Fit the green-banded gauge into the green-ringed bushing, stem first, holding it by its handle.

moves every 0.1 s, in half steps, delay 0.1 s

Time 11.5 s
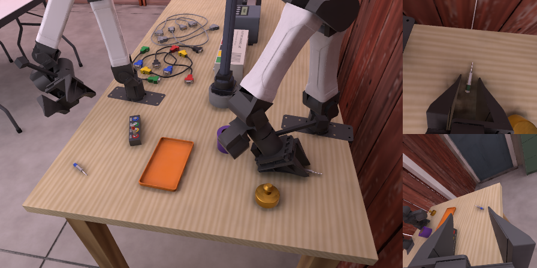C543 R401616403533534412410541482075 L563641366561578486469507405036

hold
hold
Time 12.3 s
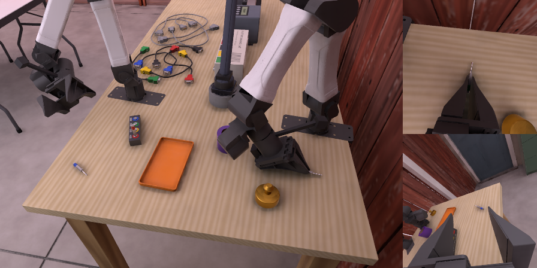C543 R401616403533534412410541482075 L563641365561578484468506405008

L490458498496498508500
L486444498494498512500
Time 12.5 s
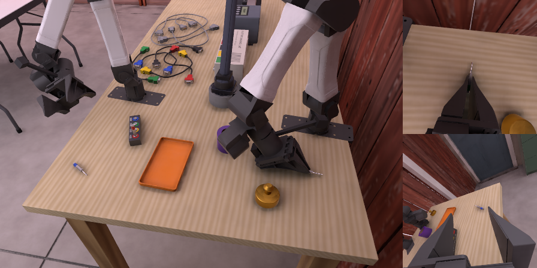C543 R401616403533534412410541482075 L563640365561578484467505406008

L478432504490496518500
L464424512488494524500
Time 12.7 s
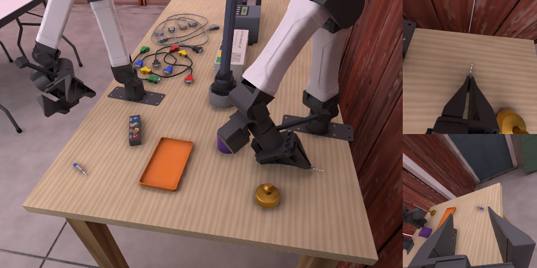C543 R401616403533534412410541482075 L562635365559579483468503405007

L440428524486494532500
L418438534486492538500
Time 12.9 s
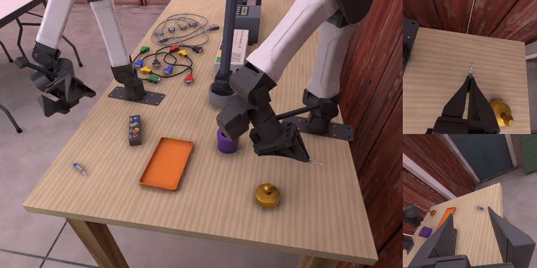C543 R401616403533534412410541482075 L559628365553582480469497405007

L404460544488492540500
L396476546490492540500
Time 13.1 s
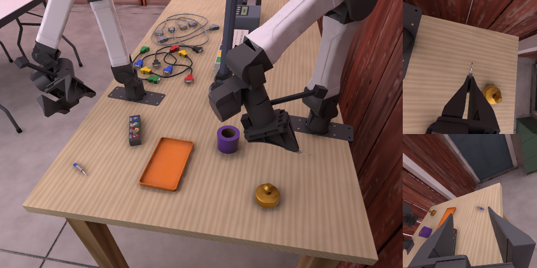C543 R401616403533534412410541482075 L551623368543587477472488405007

L390486546490494542500
L384490542492494544500
